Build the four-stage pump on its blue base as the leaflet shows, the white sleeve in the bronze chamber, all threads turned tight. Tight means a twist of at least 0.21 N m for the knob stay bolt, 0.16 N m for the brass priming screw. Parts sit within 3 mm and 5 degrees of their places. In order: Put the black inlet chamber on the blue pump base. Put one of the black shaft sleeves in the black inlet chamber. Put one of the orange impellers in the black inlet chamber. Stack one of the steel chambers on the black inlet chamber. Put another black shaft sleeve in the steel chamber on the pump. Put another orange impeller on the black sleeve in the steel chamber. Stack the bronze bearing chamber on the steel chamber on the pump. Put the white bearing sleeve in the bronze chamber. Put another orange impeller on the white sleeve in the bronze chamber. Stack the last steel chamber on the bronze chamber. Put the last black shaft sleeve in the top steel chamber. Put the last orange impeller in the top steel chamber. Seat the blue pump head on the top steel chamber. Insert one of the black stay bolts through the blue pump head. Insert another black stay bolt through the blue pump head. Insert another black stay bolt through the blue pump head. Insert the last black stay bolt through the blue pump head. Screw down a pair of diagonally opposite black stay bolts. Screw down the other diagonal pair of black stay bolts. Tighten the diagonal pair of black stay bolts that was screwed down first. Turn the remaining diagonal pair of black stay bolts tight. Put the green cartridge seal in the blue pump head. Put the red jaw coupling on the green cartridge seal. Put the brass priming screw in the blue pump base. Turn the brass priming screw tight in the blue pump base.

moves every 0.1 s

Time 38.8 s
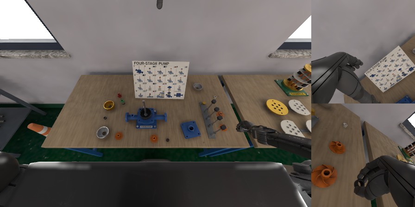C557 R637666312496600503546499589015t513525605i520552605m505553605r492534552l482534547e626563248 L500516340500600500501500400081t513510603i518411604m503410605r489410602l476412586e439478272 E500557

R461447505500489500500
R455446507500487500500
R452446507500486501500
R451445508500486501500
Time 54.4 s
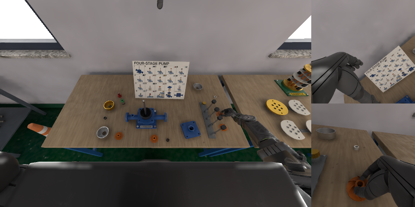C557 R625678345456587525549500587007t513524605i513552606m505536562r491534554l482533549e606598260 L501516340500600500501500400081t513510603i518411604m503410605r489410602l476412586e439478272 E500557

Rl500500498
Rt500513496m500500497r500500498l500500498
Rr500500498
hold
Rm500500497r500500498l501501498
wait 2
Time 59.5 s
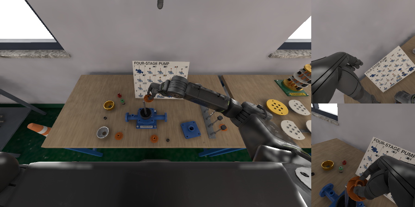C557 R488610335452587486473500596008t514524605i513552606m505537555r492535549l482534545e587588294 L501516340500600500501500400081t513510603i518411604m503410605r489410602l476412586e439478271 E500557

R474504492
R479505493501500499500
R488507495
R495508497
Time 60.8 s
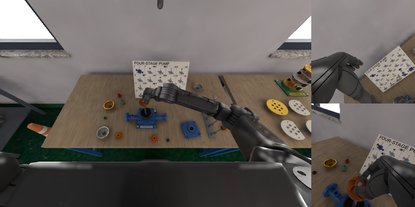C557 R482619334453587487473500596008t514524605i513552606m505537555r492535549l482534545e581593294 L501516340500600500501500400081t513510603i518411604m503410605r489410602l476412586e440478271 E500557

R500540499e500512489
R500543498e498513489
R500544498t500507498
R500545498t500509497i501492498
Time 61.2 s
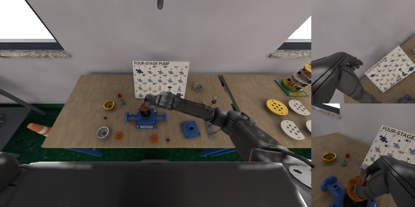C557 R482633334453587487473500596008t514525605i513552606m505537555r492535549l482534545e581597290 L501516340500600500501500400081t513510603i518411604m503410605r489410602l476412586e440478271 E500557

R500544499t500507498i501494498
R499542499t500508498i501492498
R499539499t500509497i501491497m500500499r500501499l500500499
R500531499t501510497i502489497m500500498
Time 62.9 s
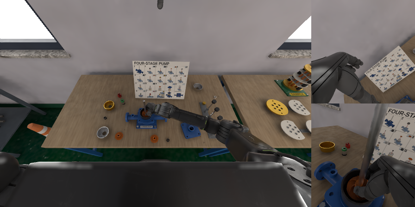C557 R482654334453587487473499596008t514525605i513553606m505537556r492535550l482534545e577605284 L501516340500600500501500400081t513510603i518411604m503410605r489420603l476416588e440478271 E500557

Lr502548460l506553476
Lr502525458l504537460
Lr501505474
Lr500500492l500500484
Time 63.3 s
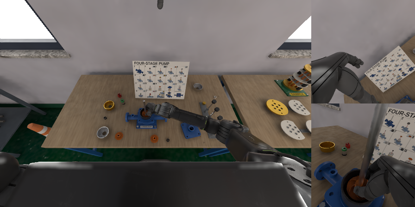C557 R482654334453587487473499596008t514525605i513553606m505537556r492535550l482534545e577605284 L501516340500600500501500400081t513511603i520411604m505410605r492466559l482468555e440478271 E500557

Lr500500496l501499495
Lr500500498
L501502499499501499500
Rt500508498i501492498 L503507499498503499500l500500499
Rt500506498i501494498 L507513499496506497500e494509516
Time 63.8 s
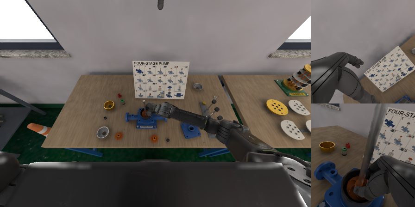C557 R482654334453587487473499596007t514525605i513553606m505537556r492535550l482534545e577605284 L501517340500600499500499400081t513511603i520411604m505410605r492466556l482467550e439479272 E500557

L510519500495509496500e490515524
L513524500493511494500e486521531
L515529499492514492500e484526535
L516532498491515490500e480532539
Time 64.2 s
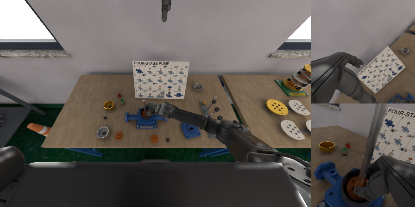C557 R482654334453587487473499596008t514524604i513553606m505537556r492535550l482534545e577605284 L506524340506599491488492401081t513511603i520411604m505410605r492466556l482467550e435484281 E500557

L517532496490517487500e477540542
L515532496490517484500e474548543
L512530497491517481500e471557542
L508528499492515478500e469565540
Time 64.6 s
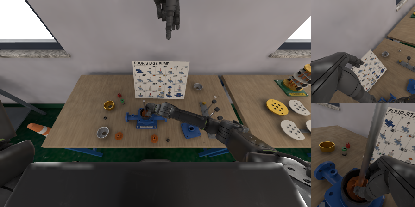C557 R482654334453587487473499596008t514524604i513553606m505537556r492535550l482534545e577605284 L512535339518596479467485407081t513511603i520411604m505410605r492466556l482467550e427498294 E500557

L502525502493513476500e466573535
L495523506494510474500e465579528
L486522510495507473500e464583519
L476522515497502473500e463587509
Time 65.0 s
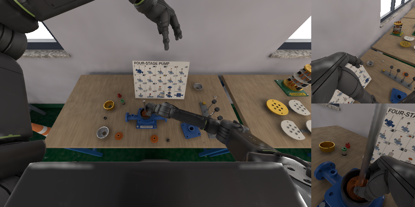C557 R482653334453587487473499596008t514524604i513553605m505537556r492535550l482534545e577605284 L512542341541586469452491413081t513511603i520411604m505410605r492466556l482467550e416523304 E500557

L466524520499497473500e462588498
Re500497503 L455527523501493475500e462588486
L445531524503489478500e462584475
L437535524504486482500e464578465
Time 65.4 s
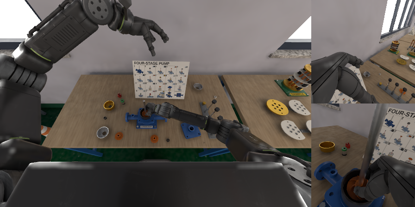C557 R482654333453587487473500596008t513524604i513553605m505537556r492535550l482534545e577604284 L500550348565571472456505410081t513511603i520411604m505410605r492466556l482467550e403551301 E500557

L430539522505483487500e465568457
Rt501507499 L426541518506481491500e467558450
L423542512507480496500e468547445
Rt501508498i500493498 L423541506508480501500e471537443
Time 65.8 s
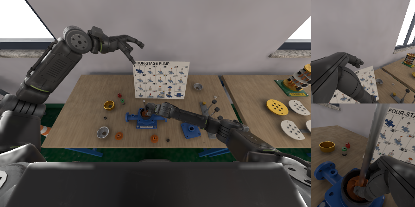C557 R482654334453587487473500596008t514525604i513552605m505537556r492535550l482534545e577604285 L476563355578562492477516404081t513511603i520411604m505410605r492466556l482467550e392572285 E500557

Rt501506499i500494499 L425539500508481505500e473526444
L430536495508483508500e476517446
Rt501507498 L436531492507485511500e479509451
Rt501508498i501492498l501500499 L443526489507487513500e482502455
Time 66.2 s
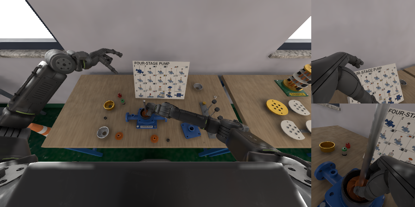C557 R482654334453587487473499596008t514525605i513552606m505537556r492535550l482534545e578604285 L452576356573567513495524403081t513511603i520411604m505410605r492466556l482467550e383579266 E500557

Rt501510497i501491497m500500499r500501499 L450521488506489514500e484497461
Rt501511497i502490497m500500498r500501498l500501498 L458516487506491513500e487494466
Rt501507498i501494498l500501499 L465512488505494513500e489492472
Rt501508498i501492498 L473509489504496512500e491492478
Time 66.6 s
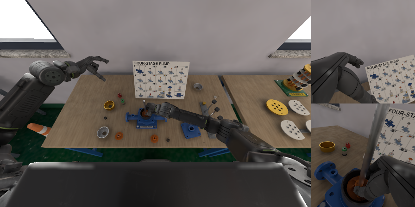C557 R482654334453587487473499596007t514525604i513552606m505537554r492536548l482535544e578604285 L436582352560576526502531405081t513511603i520411604m505410605r492466556l482467550e378577254 E500557

Rt501506498i501494498m500500501r500500501l500500501 L479506491503497510500e493492484
L485504493502498508500e495493489
Rt501508498i501493498 L490502495502499506500
Rt500507499i500494499m500500501 L495501496501499504500
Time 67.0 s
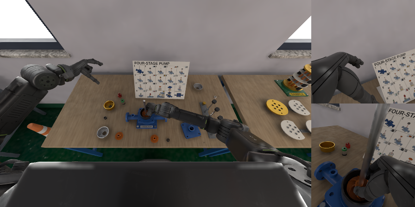C557 R482654334453587487473500596008t514524604i513552605m505537555r492536549l482535545e578604285 L429584350551581530501534406081t513511603i520411604m505410605r492466556l482467550e376574249 E500557

Rr500499501
Ri501494498
Rt501508498i501492498
Rt501510497i501491497m500500499r500501499
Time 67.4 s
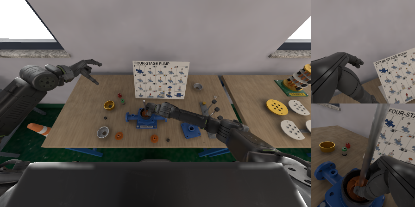C557 R482654334453587487473500596007t514525605i513552606m505537555r492535550l482535545e577604285 L428585350550581530501534406081t513511603i520411604m505410605r492466556l482467550e376574248 E500557

Rt501508498i501492498
Rt501510497i501491497l500500499
Rt501508498i501492498m500500499r499500499
Rt501509497i501491497 L502499498
Rt501508498i501493498 L502498497
Rt501510497i501491497
Rt501507499i501495499
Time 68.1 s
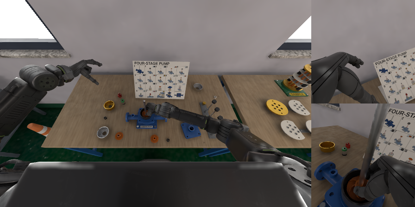C557 R482654334453587487473499596007t514525604i513552606m505537554r491536548l481535544e577604285 L429584349550581530501534406081t513511603i520411604m505410605r492466556l482467550e376574248 E500557

Rm500500501l501500501
Rm500500502r500500501
Rt500508498i501493498
R500500499t500506498i501493498m500500501 L501501498
R500499499t500502499i500497499m500500499r500500499 L498509494499501501500
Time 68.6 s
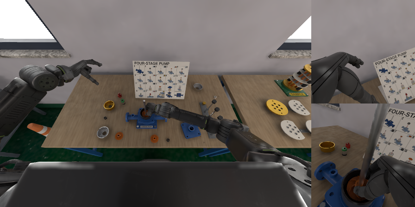C557 R482654334453587487473500596008t514524605i513552606m506537556r491536549l482535545e577604285 L429585349550581530501534406081t513511603i520411604m505410605r492466556l482467550e376574248 E500557

Rt500499500i500501500 L494519488498502502500
R500498499t500499500i500502500 L488533481496503503500
R500496499t500498500i500502500 L484544475495504504500
R501488499i500503500 L481552471493505504500e498498473
